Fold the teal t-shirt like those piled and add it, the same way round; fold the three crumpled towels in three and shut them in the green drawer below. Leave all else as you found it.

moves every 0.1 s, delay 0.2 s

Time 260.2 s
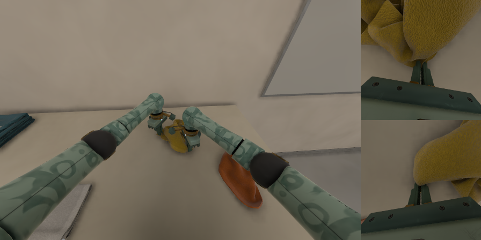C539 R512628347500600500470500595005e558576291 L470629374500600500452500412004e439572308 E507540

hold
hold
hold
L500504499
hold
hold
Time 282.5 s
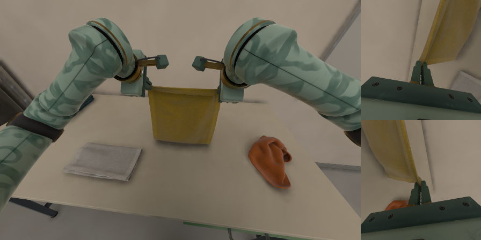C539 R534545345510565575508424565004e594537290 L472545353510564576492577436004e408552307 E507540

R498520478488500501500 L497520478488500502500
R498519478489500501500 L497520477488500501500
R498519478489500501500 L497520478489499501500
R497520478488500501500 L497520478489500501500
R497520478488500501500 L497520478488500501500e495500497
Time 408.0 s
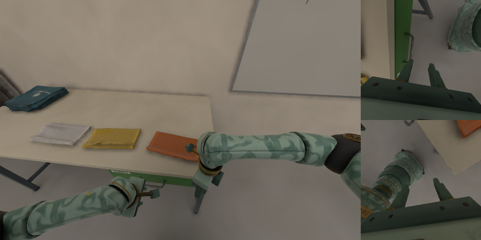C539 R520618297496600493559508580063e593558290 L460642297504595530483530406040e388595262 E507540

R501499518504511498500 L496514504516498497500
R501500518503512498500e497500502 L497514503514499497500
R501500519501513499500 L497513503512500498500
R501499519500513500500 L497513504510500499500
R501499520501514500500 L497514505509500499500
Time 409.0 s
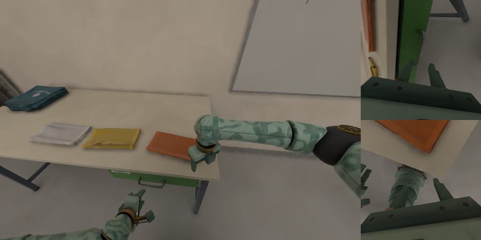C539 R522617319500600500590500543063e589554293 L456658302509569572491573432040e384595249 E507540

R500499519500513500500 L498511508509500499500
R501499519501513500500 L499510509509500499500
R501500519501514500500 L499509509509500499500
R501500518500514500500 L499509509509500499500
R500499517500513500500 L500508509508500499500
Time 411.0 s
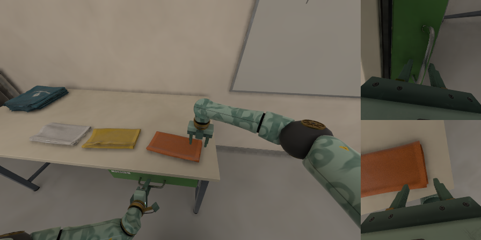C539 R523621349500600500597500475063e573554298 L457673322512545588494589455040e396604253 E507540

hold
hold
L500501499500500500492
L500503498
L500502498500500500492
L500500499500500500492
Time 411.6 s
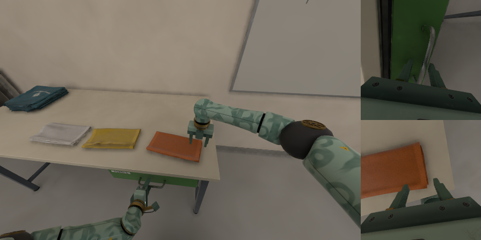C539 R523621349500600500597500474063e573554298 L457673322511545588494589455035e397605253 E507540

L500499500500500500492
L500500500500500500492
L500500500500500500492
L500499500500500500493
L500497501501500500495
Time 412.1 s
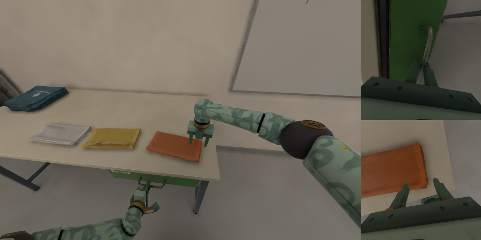C539 R523621349500600500597500474063e573554298 L457674322511546588494589455016e397605253 E507540

hold
L500497501501500500495
L500497500
L500497498
L500497495
L499497491
L499498486
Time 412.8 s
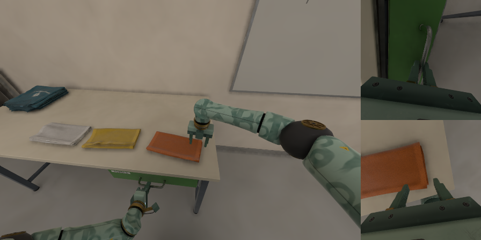C539 R523621349500600500597500474063e573554298 L457675321511546588494589455012e397605253 E507540

L498498482
L498498478
L497498476
L497498476
L497498474
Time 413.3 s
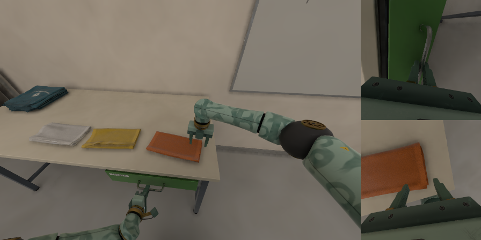C539 R523621349500600500597500474063e573554298 L456674317512545588495589455012e396605249 E507540

L496498472
L496499470
L496499470
L496499471
L496499471
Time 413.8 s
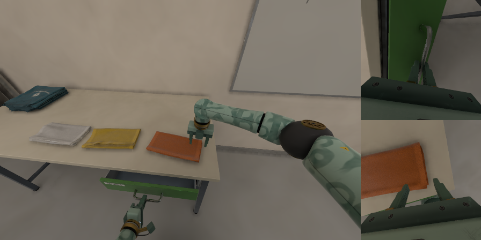C539 R523621349500600500597500474063e573554298 L455674304512545589495589455012e393604243 E507540

L496499470
L495499470
L495499470
L495499471
L495500471
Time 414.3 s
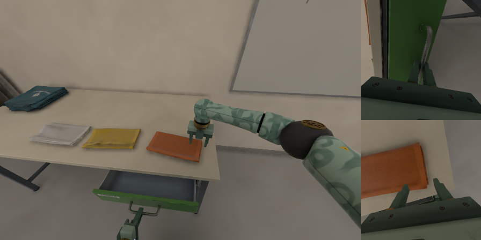C539 R523621349500600500597500474063e573554298 L453674290512545589495589456012e392603235 E507540

L495500470499500501500
L495500470
L495500470
L495500472
L495500474
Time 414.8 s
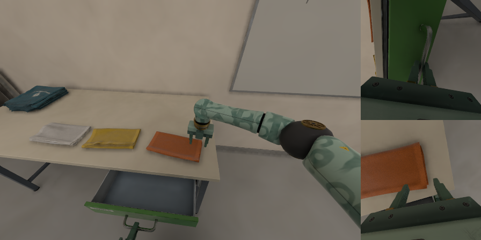C539 R523621349500600500597500474063e573554298 L451674277512545589495589455012e391602228 E507540

L495500476
L495500478
L496500481
L496500484
L496500487
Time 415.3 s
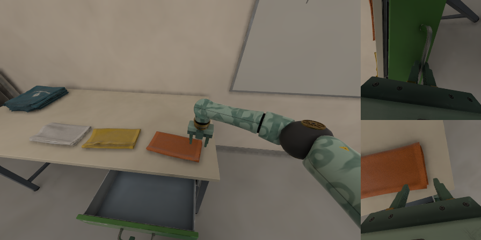C539 R523621349500600500597500474063e573554298 L450674267512545589495589455012e390601222 E507540

L496500489
L497500492
hold
hold
L500500500500500500500
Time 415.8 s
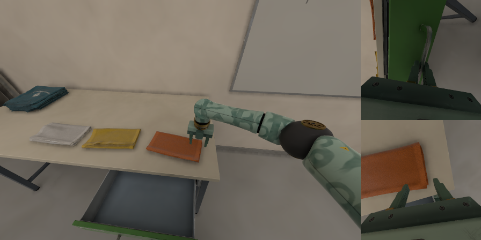C539 R523621349500600500597500474063e573554298 L450674262512545589495589455012e391600220 E507540

hold
hold
hold
L500500499500500500532
hold
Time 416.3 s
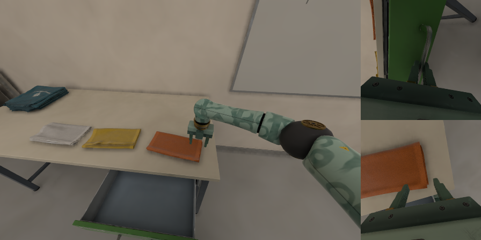C539 R523621349500600500597500474063e573554298 L450674262512545589495589455012e391600220 E507540

hold
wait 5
L498500496
L497500492500500501500
L497499491
L498499492
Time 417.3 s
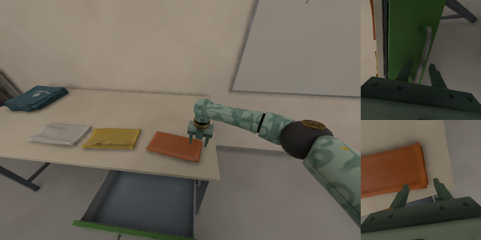C539 R523621349500600500597500474063e573554298 L450674261512545589495589455044e391600220 E507540

L499499493501500500500
L499498492
L499497491501500500500
L498496491502500500500
L498495491
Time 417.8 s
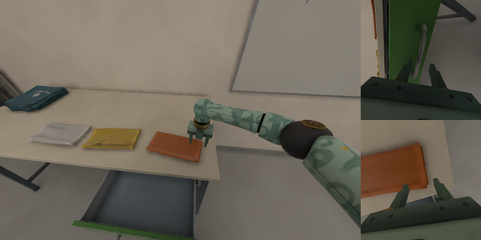C539 R523621349500600500597500474063e573554298 L449674257511544589494590456044e391599218 E507540

L498494492502500500500
L498493493502500500500
L497491494503500500500
L495488495504500500500
L493483496505500499500
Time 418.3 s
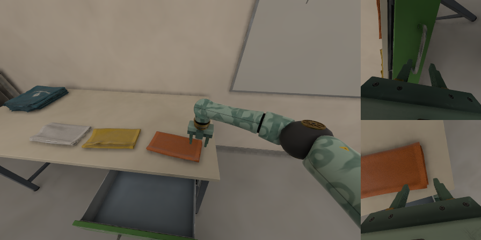C539 R523621349500600500597500474063e573554298 L447671252512541590494591459044e390598215 E507540

L492478497505500499500
L490475498505500500500
L490473499506500500500
L491475501506500499500
L495484501
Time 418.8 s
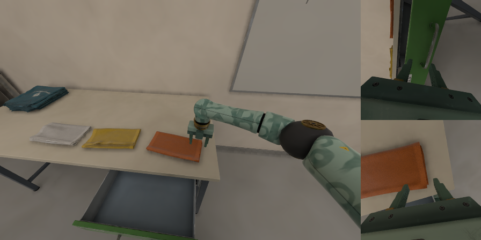C539 R523621349500600500597500474063e573554298 L443661250512534593495594466044e386593213 E507540

L498494500
hold
hold
hold
hold
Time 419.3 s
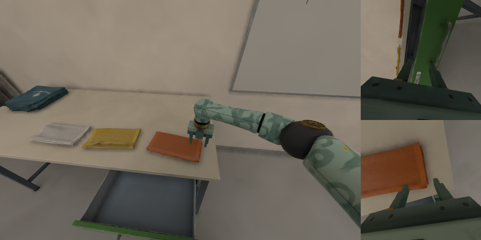C539 R523621349500600500597500474063e573554298 L441654251512529595496596471044e383589213 E507540

hold
L501501500
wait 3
R500500500500500500497 L497487503502500500516
L494474506503500500500e487488508
L494469509503500500500
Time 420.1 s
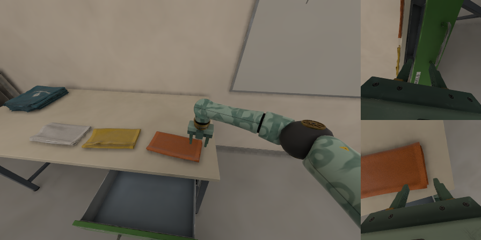C539 R523621349500600500597500474063e573554298 L441654251512529595496596471044e383590213 E507540

L495469513504500499500
L496472515504500499500
L496475517504500500500
L495481517504500500500
L495488518
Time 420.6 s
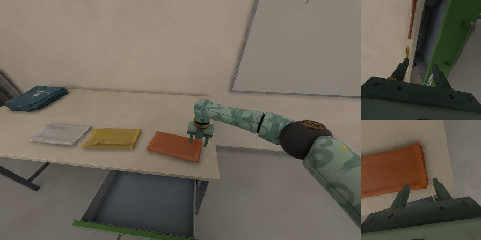C539 R523621350500600500597500474060e573554298 L438640257512524596496597477060e376583218 E507540

L495494521502500500500
R500499500 L494496524
L494498527
L494498530
L495499532
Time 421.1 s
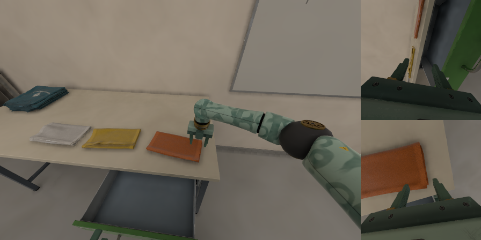C539 R523621350500600500597500474060e573554298 L435634268512520597496598481060e372579224 E507540

L496499533
L497498533
L498498533e498499517
L501498531499500500500e499500516
L503497530498500500500e499500514
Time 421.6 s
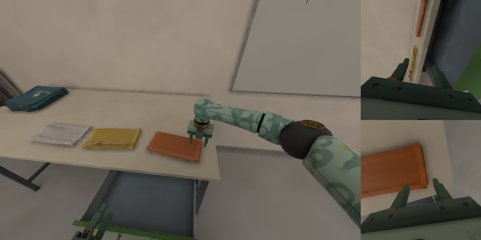C539 R523621350500600500597500474060e573554298 L433633285512519597496598481060e370577232 E507540

L504496529497500500500
L504495529496500500500
L505494530495500500500
L505493530495500501500
L505493528495500501500
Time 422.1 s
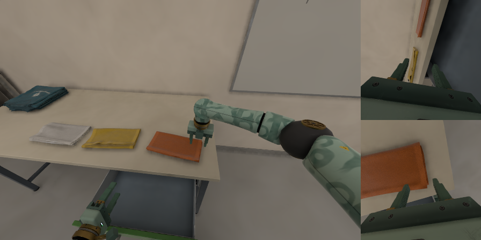C539 R523620349500600500597500474060e573554298 L434631302512523596496597477060e369577239 E507540

L505493528496500500500
L505493527496500500500
L505494526495499500500
L505495524493498498500
R500500500500500501500 L505496522491496496500
